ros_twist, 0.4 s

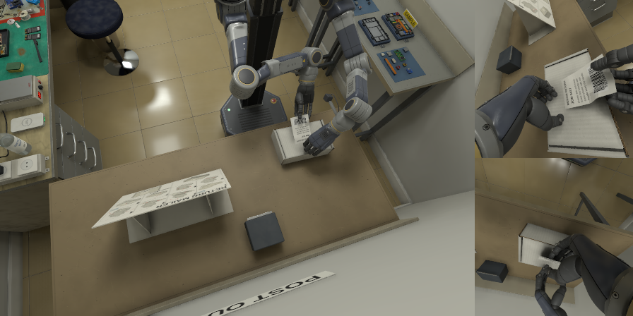R 469 -8 128, 93 -32 -20, -15 17 -97, 20, tips 15 30 124, 21 64 125, 4 66 124, -13 63 121, -27 66 109. L 578 25 90, -10 14 -99, -33 93 17, 41, tips 15 -19 124, 21 -75 126, 4 -74 126, -13 -75 122, -27 -78 109. Base. Camera 887 -411 983, -33 11 -94, 24 97 3

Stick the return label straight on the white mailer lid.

right_twist: {linear: {x: 0.006, y: -0.224, z: 0.041}, angular: {x: 0.00, y: 0.00, z: 0.01}}
right_gripper: {position: 0.018}
right_thumb: {thumb_x: 0.000, thumb_y: 0.000, thumb_z: 0.000}
right_index: {index_x: 0.000, index_y: 0.000, index_z: 0.000}
right_middle: {middle_x: 0.000, middle_y: -0.007, middle_z: 0.000}
right_ring: {ring_x: 0.000, ring_y: 0.000, ring_z: 0.000}
right_little: {little_x: 0.000, little_y: 0.000, little_z: 0.000}
left_twist: {linear: {x: 0.001, y: -0.001, z: 0.000}, angular: {x: 0.00, y: 0.00, z: 0.00}}
left_gripper: {position: 0.042}
left_thumb: {thumb_x: 0.000, thumb_y: 0.000, thumb_z: 0.000}
left_index: {index_x: 0.000, index_y: 0.002, index_z: -0.003}
left_middle: {middle_x: 0.000, middle_y: -0.002, middle_z: -0.002}
left_ring: {ring_x: 0.000, ring_y: 0.000, ring_z: 0.000}
left_little: {little_x: 0.000, little_y: 0.000, little_z: 0.000}
cmd_vel: {linear: {x: 0.000, y: 0.000}, angular: {z: 0.000}}
